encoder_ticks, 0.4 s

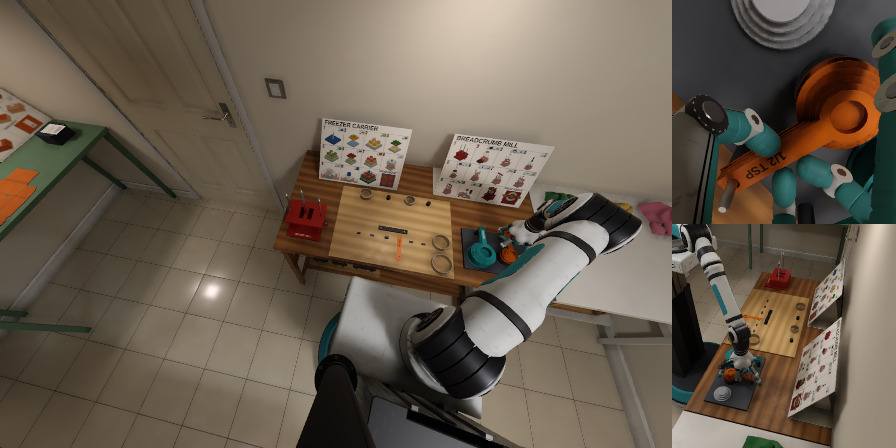R joints 35 71 65 -5 42 -129, 604 -390 64, 1 -7 -100, -13 99 -7, 19, tips 0 -18 132, 94 -31 143, 10 14 132, -10 14 132, -93 -30 143. Torso joints 886. Base. Camera 5 204 964, 45 15 -88, 31 -95 0
2441,2859,2784,1996,2520,585,19,0,-18,132,94,-31,143,10,14,132,-10,14,132,-93,-30,143,886,0,0,2048

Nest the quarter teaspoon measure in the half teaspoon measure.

2441,2859,2784,1996,2520,585,28,0,-22,133,111,-36,131,12,17,132,-13,18,133,-111,-36,131,886,0,0,2048
